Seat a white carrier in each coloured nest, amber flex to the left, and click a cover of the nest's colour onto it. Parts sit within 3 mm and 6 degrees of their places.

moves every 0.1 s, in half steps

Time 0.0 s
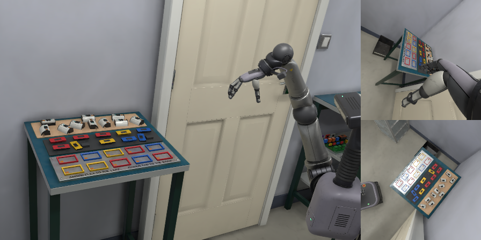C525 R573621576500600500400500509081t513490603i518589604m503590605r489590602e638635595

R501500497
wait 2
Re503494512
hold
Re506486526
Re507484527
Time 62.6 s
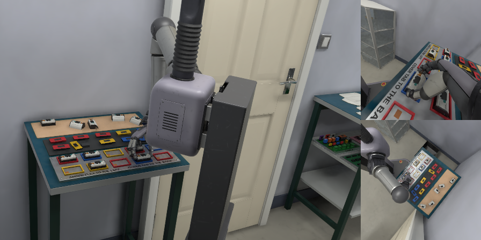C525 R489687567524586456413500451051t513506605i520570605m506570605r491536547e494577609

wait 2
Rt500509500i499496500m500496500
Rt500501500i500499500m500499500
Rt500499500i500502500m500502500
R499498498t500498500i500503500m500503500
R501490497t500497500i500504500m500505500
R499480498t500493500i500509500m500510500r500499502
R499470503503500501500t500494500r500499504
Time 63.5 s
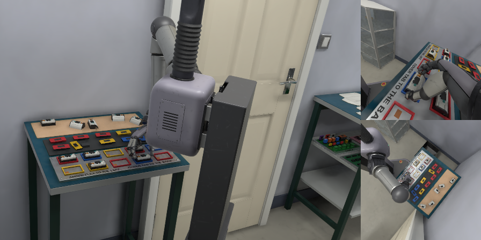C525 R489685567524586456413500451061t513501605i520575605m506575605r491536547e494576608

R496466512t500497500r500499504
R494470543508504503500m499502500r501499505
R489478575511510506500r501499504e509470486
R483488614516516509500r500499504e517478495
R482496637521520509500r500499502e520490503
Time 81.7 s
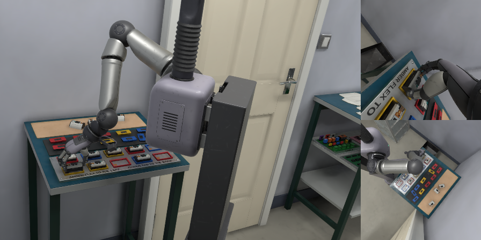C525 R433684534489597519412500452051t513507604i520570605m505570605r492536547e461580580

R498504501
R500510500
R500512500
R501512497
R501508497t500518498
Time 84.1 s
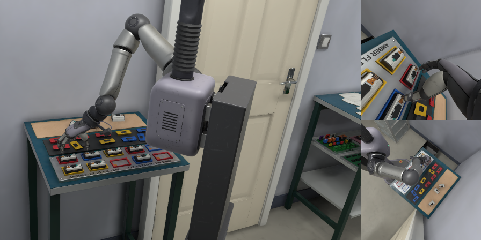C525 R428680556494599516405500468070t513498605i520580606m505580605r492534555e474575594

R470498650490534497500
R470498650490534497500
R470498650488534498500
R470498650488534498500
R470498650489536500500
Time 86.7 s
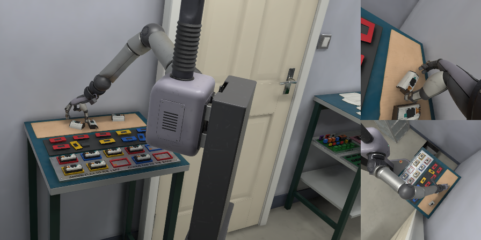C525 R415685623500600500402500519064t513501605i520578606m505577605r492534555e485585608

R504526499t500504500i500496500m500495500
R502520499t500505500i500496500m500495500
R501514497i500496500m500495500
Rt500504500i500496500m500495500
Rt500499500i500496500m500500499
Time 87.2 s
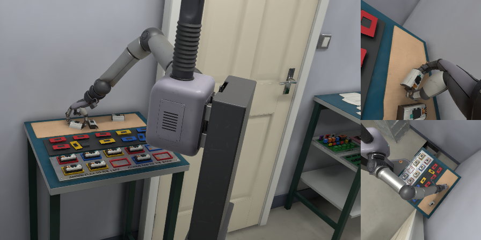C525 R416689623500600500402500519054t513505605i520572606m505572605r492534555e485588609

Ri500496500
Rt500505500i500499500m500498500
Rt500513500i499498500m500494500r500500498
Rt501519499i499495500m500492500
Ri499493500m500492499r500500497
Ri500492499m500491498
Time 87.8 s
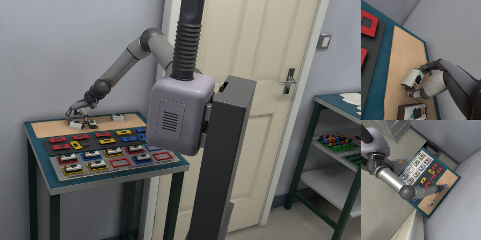C525 R416689623500600500402500519051t513507605i520571606m505571605r492534553e485588609

Rr500500498
R499496498r500500498
R499490498i499493500r500500498
R501480497
R503468497500502500500r500500498
R507456491500508500500
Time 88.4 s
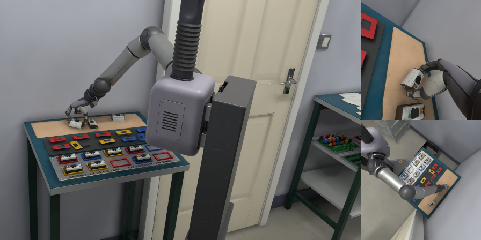C525 R416687623500600500402500519051t513507605i520571605m505571605r492534550e486586608

R519454473500524500500
R533458454500544500500r500501498e511438478
R551472434500566500500e509444479
R566486422502580499500
R573494413501588497500
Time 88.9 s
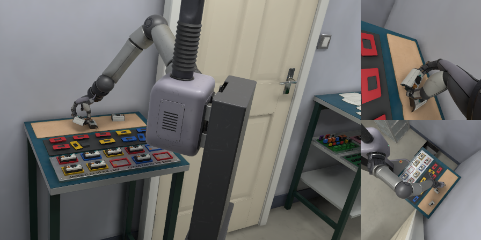C525 R423679613499600499414500551051t513507605i520571605m505571605r492535547e487575604

R574498410501590497500r500501499
R574498410501590497500
R575498412502590499500
R575498412502592499500
R573498413502592499500
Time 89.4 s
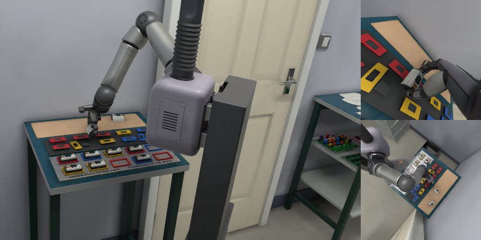C525 R439679595500600500464500593051t513507605i520571605m505571605r492536547e479573598

R572500411499592498500
R571500409499590498500
R571500409499590498500
R571498409500592500500
R569498410500592500500
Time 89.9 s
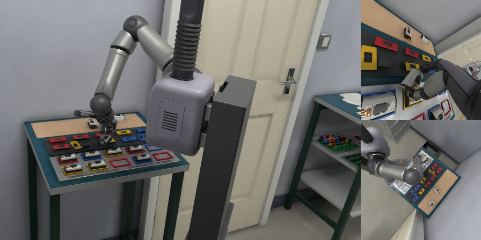C525 R454679576500600500530500595051t513507605i520571605m505571605r492536547e470577591

R569500410500592500500
R568502412499590498500
R563506416497584499500
R550516432498568501500
R534524452498550501500
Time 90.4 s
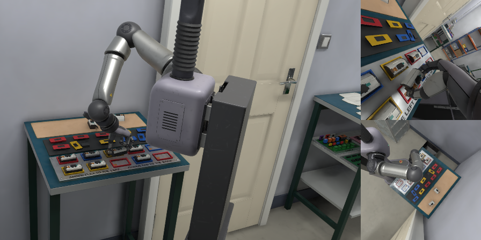C525 R469680558500600500580499559051t513507605i520571605m505571605r492536547e465583589

R517528474500528500500
R507524486
R502516495
hold
R499502498498500501500
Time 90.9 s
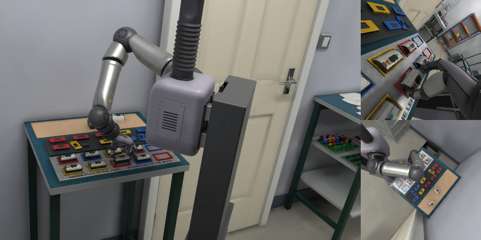C525 R471684555501600500587499549051t513507605i520571605m505571605r492536547e463587588

hold
hold
Rt500516498i500493500
hold
hold
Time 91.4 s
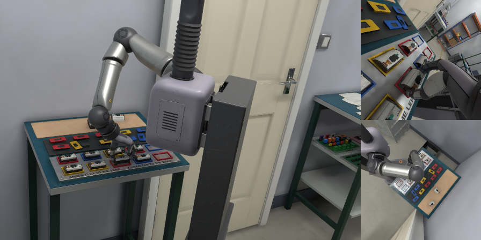C525 R471685555500600499587500549051t513507605i520571606m505571605r492536547e464587589

R498502501
R499504503500498500500
R499510503
R500512500
R499512498
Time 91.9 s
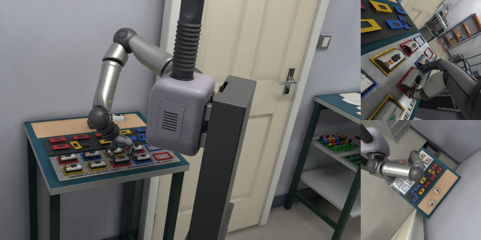C525 R471686556500600499587500550051t513507605i520571606m505571605r492536547e463588589

R501508497
R501504497
hold
hold
R499500498
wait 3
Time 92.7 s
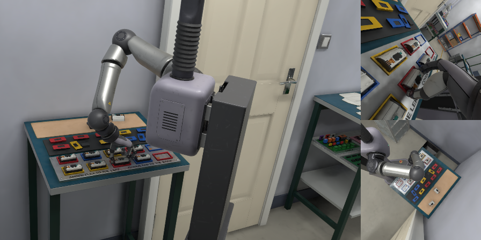C525 R471687556500600499587500550051t513507605i520571606m505571605r492536547e463589588

hold
Rt500512499i500495500m500493499
R501496497t500504500i500498500m500498500
Rt500499500i500501500m500501500
Rt500498500i500502500m500502500
R500490500t500497500i500504500m500503500e507498506
R500480500t500496500i500505500m500504500e510492509
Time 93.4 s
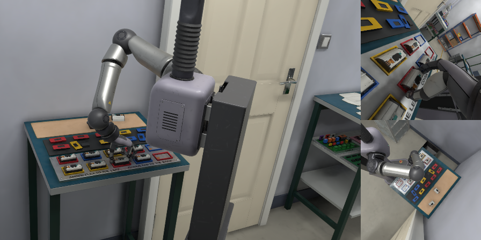C525 R470686556500600499587500550057t513504604i520574606m505573605r492536547e463588588

R501468502503500501500t500493500i500507500m500508500r500499504
R500464511503502501500r500498505
R494468539505508502500r500498506
R488478572508512503500t500499500r500499505
R482488611511516506500r500500504
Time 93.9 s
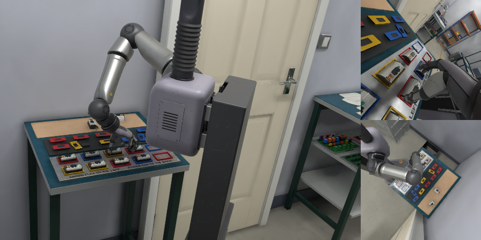C525 R469680563499600503589500546070t512497604i520580606m505581605r492534553e468583593

R477494636514516507500
R475498652516514507500
R475500657517512506500
R473500659517510506500
R473498659518508508500
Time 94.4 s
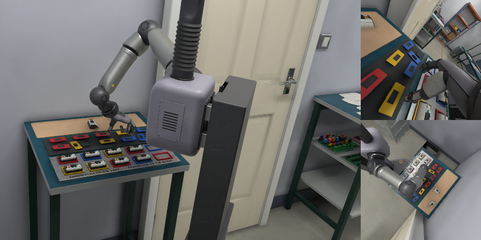C525 R463680596495599513593500537070t512498604i520580606m505581605r492534555e482581604

R473498659518506508500
R473498659520504507500
R473500659519504505500
R473500659519504505500
R474500655517504506500
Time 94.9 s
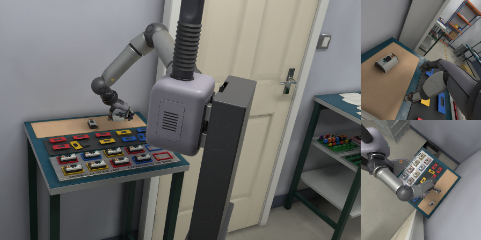C525 R458680631491596526594500533070t512498604i520580606m505581605r492534555e488583609

R475500648517502506500
R480504618515502505500
R486508583510500504500
R492514544
R494514517
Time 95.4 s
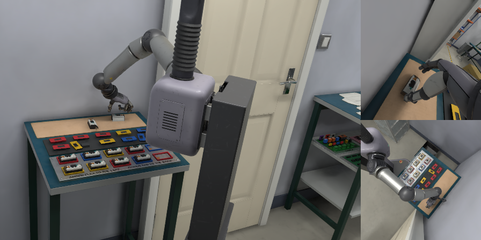C525 R455682652489594533595500532070t512498604i520580606m505581605r492534555e487589610

R497510503503500501500
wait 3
R501498497
hold
hold
R501508497t500505500i500496500m500495500
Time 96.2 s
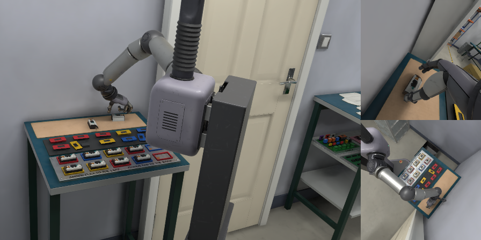C525 R454683652489593534595500532070t512498604i520580606m505581605r492534555e486591610

R502518499500498500500
R502526499t500505500m500495500
R502526499t500505500i500496500m500495500
R501520497t500505500m500495500
R501514497t500505500i500496500m500495500
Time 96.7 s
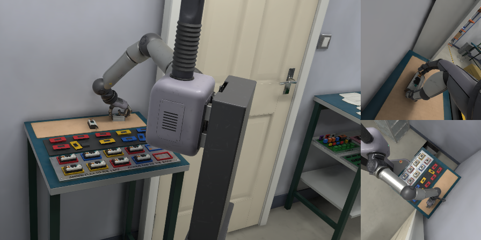C525 R454688652489594534595500532056t513505605i520574606m505573605r492534555e484594610

Rt500504500i500496500m500495500
Rt500499500m499500500
Rt500502500i499500500m500499500
Rt500509500i499498500m500496500r500500499
Rt500516499i499496500m500493499r500500497
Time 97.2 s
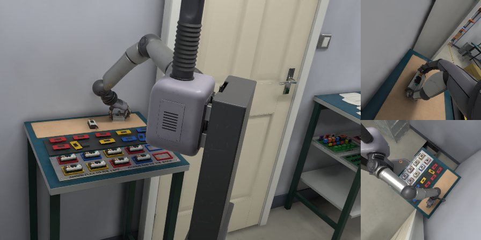C525 R454689652488593534595500532053t513506605i520572606m505572605r492534555e484594610

Rt500517499i500493500m500492499
Rt500517498i500492499m500491498
Rr500500498
Rr500500498
R499496498r500500498
R499490498
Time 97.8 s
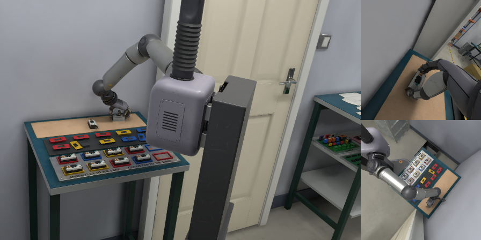C525 R454689652488593534595500532051t512508604i520571605m505571605r492534551e484594610

R501480497i499493500r500500498
R502468495500498500500
R505458491500492500500
R515454479500476500500t501516498r500501498
R527458465502456499500
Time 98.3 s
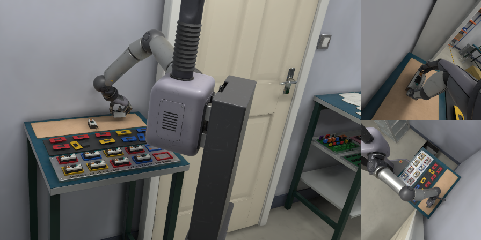C525 R455683651487594533593500537051t512508604i520572605m505571605r492534548e488589610

R542472449502434499500
R552484436500420500500
R555494428500410500500r500501499
R556498424498408501500
R555500422498406501500
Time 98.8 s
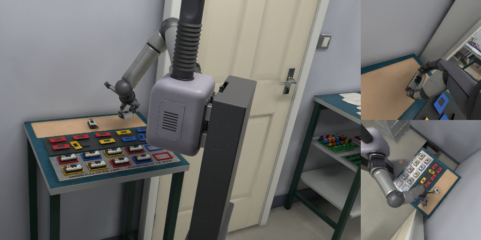C525 R465679639471593522558499581051t512508604i520571605m505571605r492536547e504576612

R553500423497408499500
R553500423500406500500e549464489
R552500425500406500500e526464483
R552500425500406500500e503466480
R551498428500406500500e485472480
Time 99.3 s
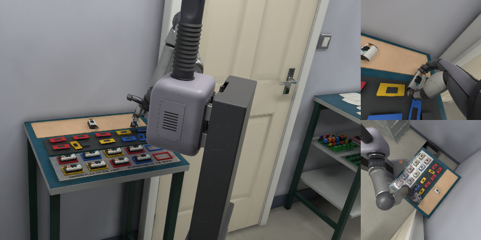C525 R476679623464593498493500600051t512508604i520571605m505571605r492536546e512568609

R550498426499406498500e472482483
R550498426499406498500e472494490
R549500424498406501500e482502499
R549500424498406501500e493508503
R549498424498404501500
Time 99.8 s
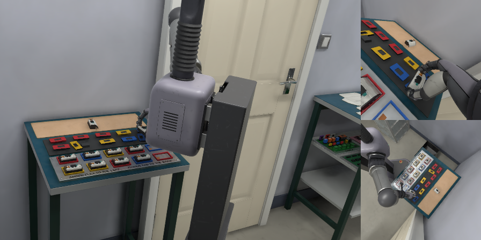C525 R487679607474593476432500573051t512508604i520571605m505571605r492536546e508567607

R549498424500404500500
R547498423500404500500
R547498423498406501500
R547498423498406501500
R547500425498406501500e467510498
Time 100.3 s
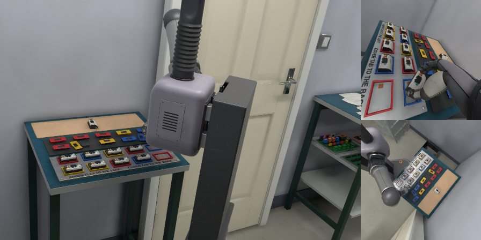C525 R498679591496593465401500512051t512508604i520571605m505571605r492536546e503569607

R546502426500408500500e466510496
R543504429500414500500e466510496
R534514441500432500500
R524522458499452498500
R513526478500474500500
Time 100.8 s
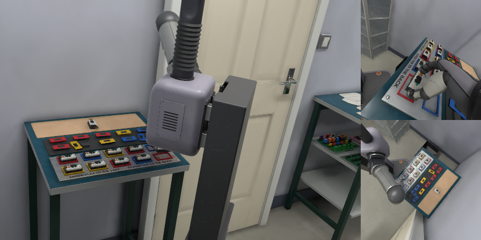C525 R508681577516593468410500456051t512508604i520571605m505571605r492536546e497572607

R504522490500488500500
R500514496
hold
hold
hold
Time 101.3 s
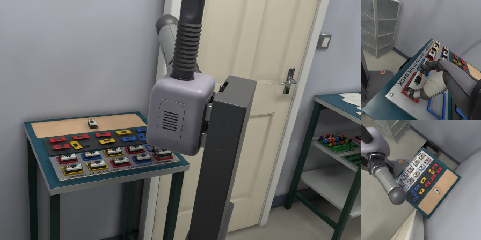C525 R508685576517593469413500451051t512508604i520571605m505571605r492536546e497575609

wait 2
R500506500
R500512500
R502514499
R502510499
R500506500
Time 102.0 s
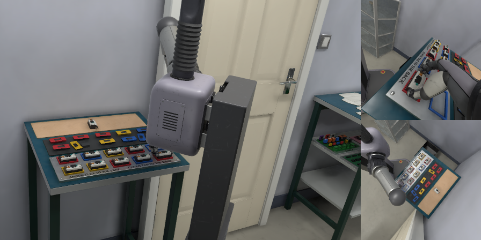C525 R509687577517593469413500451051t512508604i520572605m505571605r492536546e498577610

hold
R499500498
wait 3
R499500498
hold
R499502498
hold
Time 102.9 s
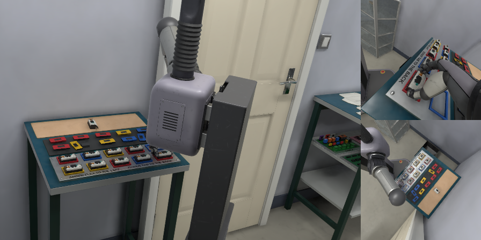C525 R509687577517593469413500452051t512508604i520571605m506571605r492536546e499577611

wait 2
R499500498t501508500i500497500m499496500
Rt499500500i500500501m500500501
R499498498t500499500i500502500m500502500
Rt500498500i500503500m500503500
R499492498t500497500i500504500m500504500
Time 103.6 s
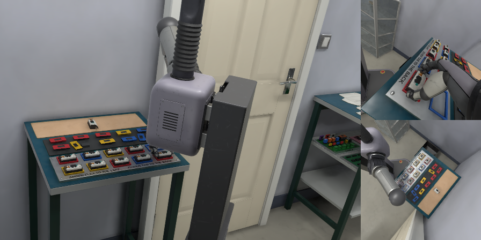C525 R509687577517593469413500451056t512505604i520574606m506573605r492536546e498577611

R497482499t500492500i500507500m500508500r500499502
R496470501m500508501r500498505
R491464504500504500500m500505501r500497505
R474468515503518501500m500502500r500498505
R450478531505532502500r500500505e508466482
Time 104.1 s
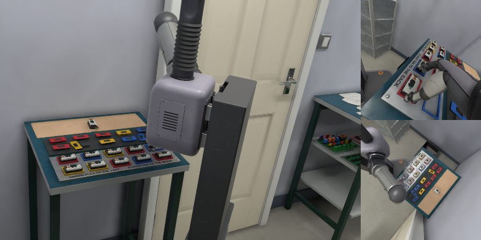C525 R506681578515594469410500456070t512497604i520580606m506581605r492533552e496572607

R423488550510550504500e521466487
R402494563512560504500t500501500e526468490
R390496570516568502500
R385498572516572502500
R383498573517574500500
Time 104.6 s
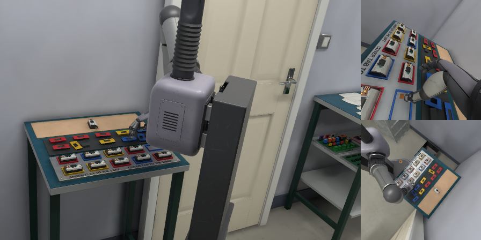C525 R484680592500597475400500501070t512498604i520580606m506581605r492534555e500566604

R383498573517572500500
R383498573518572497500
R383498573517572495500
R383500573516574491500
R383500573514572492500
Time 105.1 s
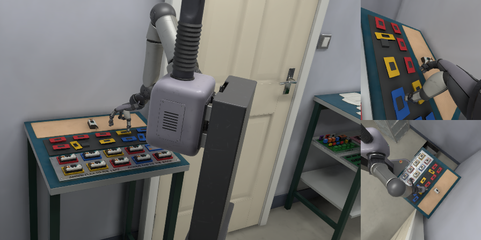C525 R459680609494599488414501552070t512498604i520580606m506581605r492534555e492564599

R382500571513572490500
R382500571513572490500
R385500568513570488500
R391502561511566489500
R412508544507550491500
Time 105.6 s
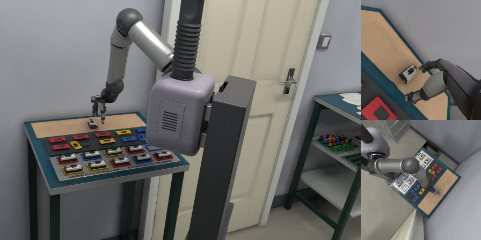C525 R435680625498600499451500587070t512498604i520580606m506581605r492534555e466569579

R436514528504534494500
R467518513501518497500
R487518505
hold
hold
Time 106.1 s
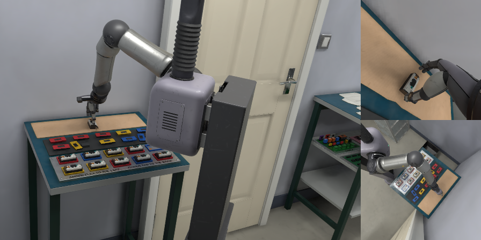C525 R429684628500600500461500592070t512498604i520580606m506581605r492534555e457578570

R501500497
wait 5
R501496497
hold
hold
hold
R504508499t500505500i500497500m500495500
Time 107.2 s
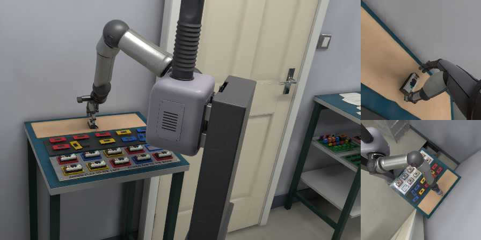C525 R429684628500600500461500592070t512498604i520580606m506581605r492534555e457578570

R504516499t500506500i500496500
R504526499i500496500m500495500
R501526497t500505500i500496500m500495500
R501522497t500505500i500496500m500495500
R499512498t500505500i500496500m500495500
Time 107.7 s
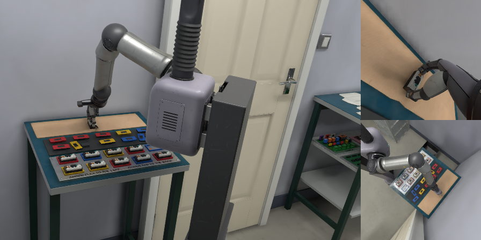C525 R429688628500600500461500592056t512506604i520574606m506573605r492534555e456581571

Rt500505500i500496500m500495500
Rt500499500i500496500m500501500
Rt500504500i500499500m500499500
Rt501511500i500497500m500496500r500500498
Rt501518499i499494500m500492499
Rr500500497
Rt501517498i499492500m499491499
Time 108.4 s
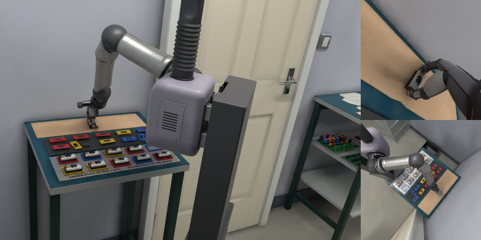C525 R429689628500600500461500592051t512508605i520572605m506572605r492534553e456582571

Rr500500498
Rr500500498
Rr500500498
R502490499
R501482497r500500498
R505468496
